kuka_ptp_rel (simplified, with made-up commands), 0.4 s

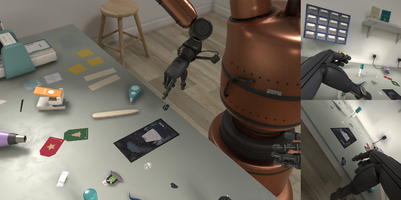R joints 56 63 28 145 2 -73 -56, 360 -218 30, 16 -2 -99, 98 -13 16, 60, tips 12 -10 103, 12 89 104, 6 37 62, -9 33 56. L joints 38 57 15 95 86 57 -102, 555 156 191, 10 -94 -33, -93 3 -36, 81, tips 13 10 103, 18 -89 104, 3 -89 105, -11 -90 102. Torso joints 201. Camera 1056 185 643, -63 -45 -63, -58 81 0

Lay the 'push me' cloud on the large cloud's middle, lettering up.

R: PTP_REL {A1 1.65, A2 5.98, A3 -4.28, A4 -1.44, A5 -14.01, A6 -8.05, A7 0.86}
R: GRIP(31.4)
R: SET_thumb({thumb_x 0.0, thumb_y 20.3, thumb_z 1.7})
R: SET_index({index_x 0.0, index_y -21.7, index_z 1.9})
